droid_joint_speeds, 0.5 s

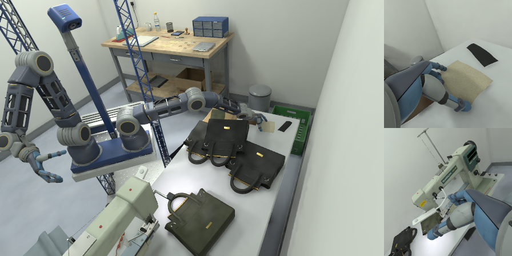R joints 19 -10 -10 142 81 64 -30, 525 -87 1153, 10 97 -23, 93 -17 -32, 81, tips 13 -10 103, 18 89 104, 3 90 105, -11 90 102. L joints 86 78 -8 50 -20 6 76, 215 921 766, 38 35 -86, 67 -75 -1, 64, tips 18 12 102, 15 -92 102, 5 -37 62, -8 -34 55. Torso joints 507. Camera 1159 300 1701, -76 13 -64, 26 96 -12

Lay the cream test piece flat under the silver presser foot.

[0.00, 0.00, 0.00, 0.00, 0.00, 0.00, 0.00, 0.00, 0.000, 0.000, 0.000, 0.000, 0.000, 0.000, 0.000, 0.000, 0.000, 0.000, 0.000, 0.000, 0.00, 0.00, 0.00, 0.00, 0.00, 0.00, 0.00, 1.00, 0.011, -0.116, -0.020, 0.010, 0.116, -0.021, 0.000, 0.000, -0.011, 0.000, 0.000, -0.008, 0.000]
